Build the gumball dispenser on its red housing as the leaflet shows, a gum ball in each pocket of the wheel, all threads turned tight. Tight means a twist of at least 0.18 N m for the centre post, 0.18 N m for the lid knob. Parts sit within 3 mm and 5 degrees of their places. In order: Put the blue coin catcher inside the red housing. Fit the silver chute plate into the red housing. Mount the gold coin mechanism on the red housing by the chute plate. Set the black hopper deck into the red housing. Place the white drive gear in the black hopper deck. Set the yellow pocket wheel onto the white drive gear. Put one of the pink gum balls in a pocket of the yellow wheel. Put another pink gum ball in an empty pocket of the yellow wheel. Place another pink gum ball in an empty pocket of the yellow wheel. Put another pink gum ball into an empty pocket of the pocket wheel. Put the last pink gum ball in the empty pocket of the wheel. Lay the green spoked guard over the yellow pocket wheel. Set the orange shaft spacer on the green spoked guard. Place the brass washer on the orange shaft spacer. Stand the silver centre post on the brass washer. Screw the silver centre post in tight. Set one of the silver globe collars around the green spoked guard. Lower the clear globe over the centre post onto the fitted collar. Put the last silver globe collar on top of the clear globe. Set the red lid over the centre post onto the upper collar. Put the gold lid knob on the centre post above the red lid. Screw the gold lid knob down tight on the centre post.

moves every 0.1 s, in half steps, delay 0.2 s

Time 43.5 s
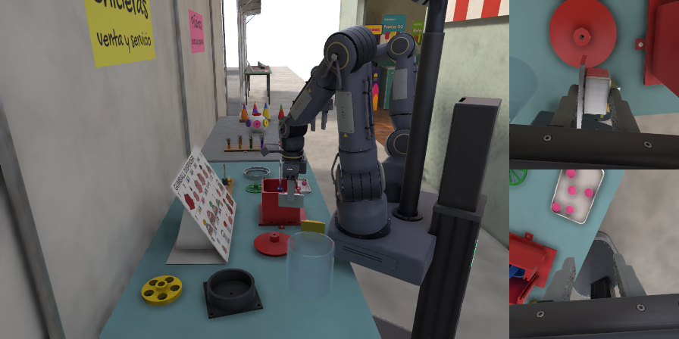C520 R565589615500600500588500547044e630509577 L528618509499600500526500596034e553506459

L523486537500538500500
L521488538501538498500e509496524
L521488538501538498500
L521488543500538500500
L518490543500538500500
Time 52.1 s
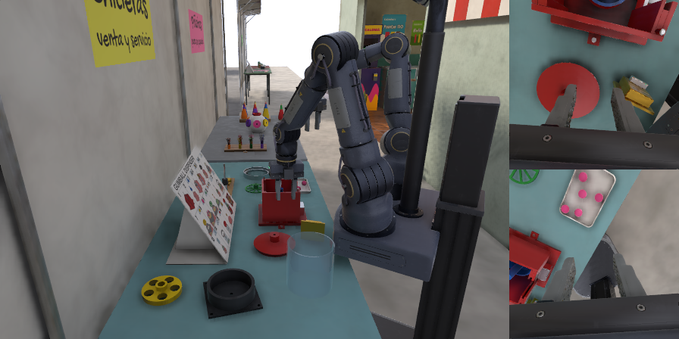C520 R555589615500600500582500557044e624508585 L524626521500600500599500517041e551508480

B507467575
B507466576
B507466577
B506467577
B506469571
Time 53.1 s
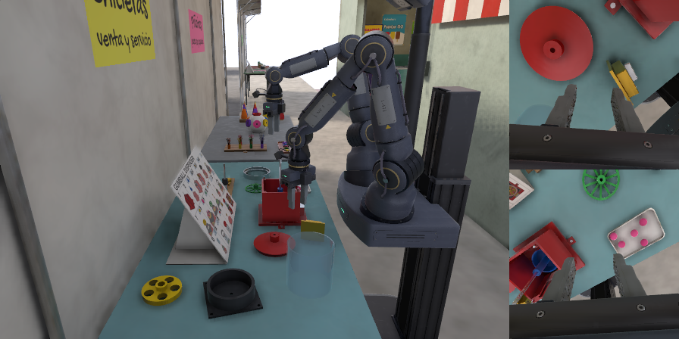C520 R515589606500600500545500589044e590508612 L532626508500600500579500562041e576508485

hold
hold
hold
hold
R489494502500496503500 L505496504498496499500
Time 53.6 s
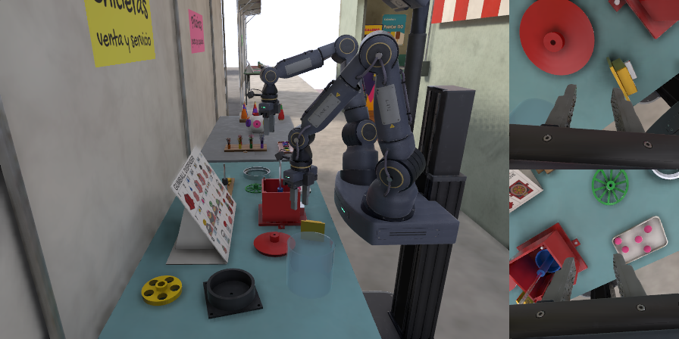C520 R512589604500600500542500591044e587508614 L533626507500600500576500564041e578508485

R474490505502492504500 L510490507497490498500
R449500512502488507500 L518492513495482496500
R429520515503482510500 L525502516495476494503
R410538518505476514500 L530512520493470492500
R401548519505470516500 L530520520492468491504
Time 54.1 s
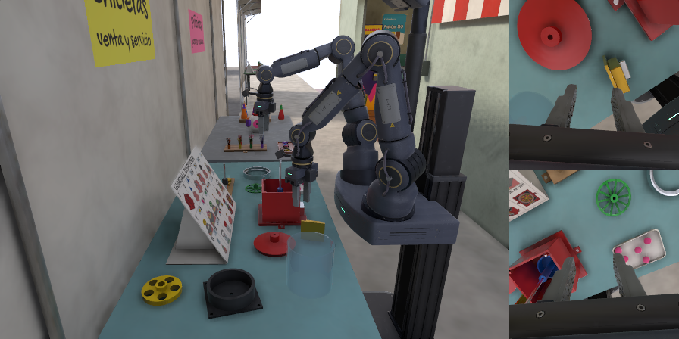C520 R502589606495600501533500594044e580509612 L536625510503600497568500573041e579507488

R400554518506466519500 L528528516493466490500
R405556514503466520500 L523532512496466489500
R412556512502466521500 L520534507496468489500
R414558511501466523500 L516536505496470489500
R417558508499466522500 L512536504496474492500
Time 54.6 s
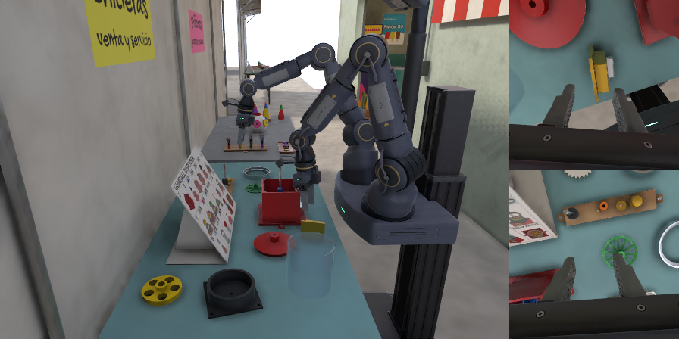C520 R477603611479598501505500600044e562517610 L543632513513599493543500590045e574509498

R419558505497466520500 L510534503498478493500
R422562504497466520500 L510530500499486494500
R422566504496466522500 L506526499
R422570502495466521500 L504516498500498500500
R424574498493466520500
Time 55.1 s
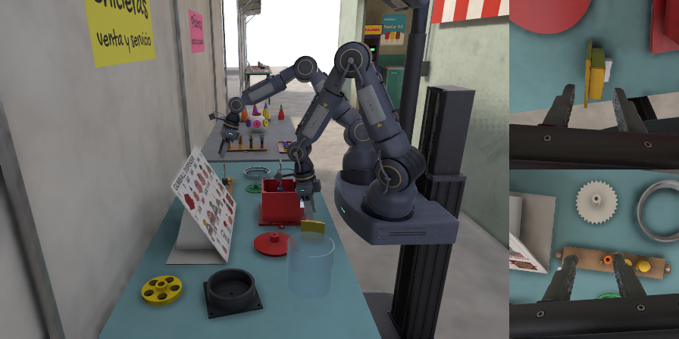C520 R455619613463593490474500597044e547530617 L545640514520598494528500596045e566513504

R428582494491468518500
R432586492493470517500
R442584487494474515500
R455574487493478512500
R472558487494486508500
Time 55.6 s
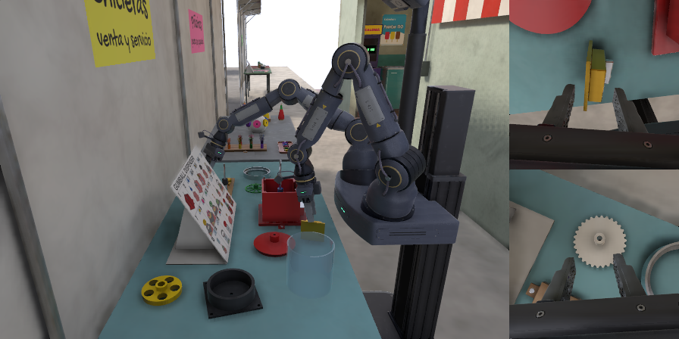C520 R437640611456585473448500586044e533556627 L545640514520598494528500596045e566514504

R484540488496494505500
R493518492
hold
hold
hold
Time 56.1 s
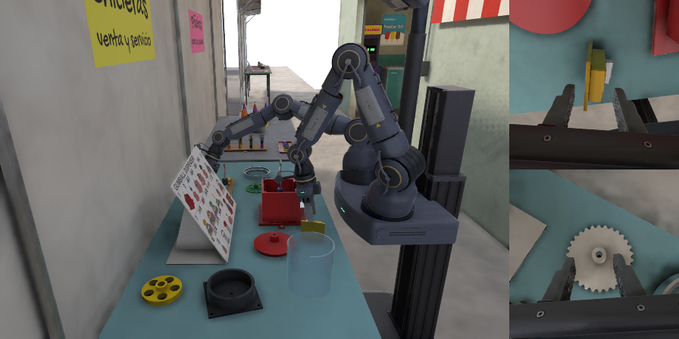C520 R432649609454583468443500582044e530567628 L545640514520598494528500596045e566514504

hold
hold
hold
R502500497
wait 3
L503514500
L506528499
